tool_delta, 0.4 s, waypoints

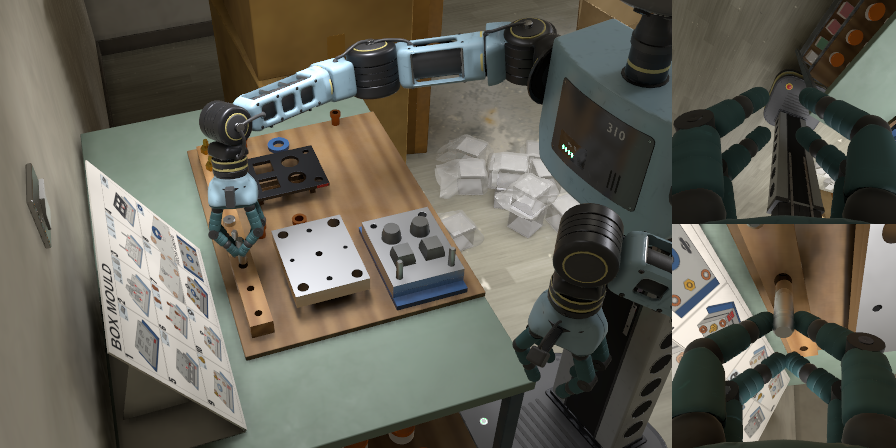R -202 929 947, 1 94 -34, 100 0 5, 11, tips 19 -13 130, 19 13 131, -19 7 129, -19 -5 128. L 246 791 569, 1 100 0, -77 0 63, 22, tips 19 19 131, 19 -19 131, -19 -19 131, -19 18 131. Base. Camera 1037, -2 68 73, 100 4 0

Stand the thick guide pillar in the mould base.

R505563463492500480489t500508497i500487495m500495498r500505498 L500500500500500500501t500500500i500500500m500500500r500500500 B500500500
